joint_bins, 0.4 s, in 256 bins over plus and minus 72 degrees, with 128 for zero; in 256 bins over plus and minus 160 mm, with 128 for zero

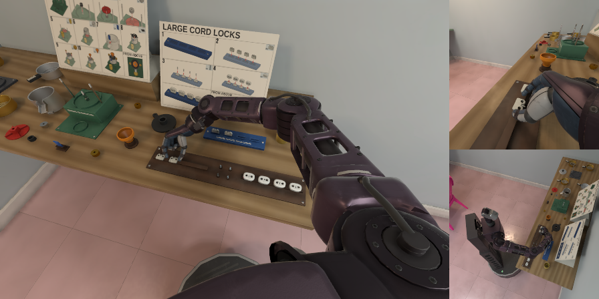R joints 69 30 -94 67 136 -49 -32, 502 -4 28, -50 40 -77, 60 80 2, 20, tips 12 17 104, 12 62 105, 6 37 62, -8 34 55, -18 33 50. Torso joints 641. Base. Head -22 54. Camera 119 -29 552, 54 -22 -81, -38 -93 0

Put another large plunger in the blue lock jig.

128 128 128 128 128 128 128 40 128 132 128 128 124 128 128 128 128 128 128 128 128 128 128 128 128 128 128 128 128
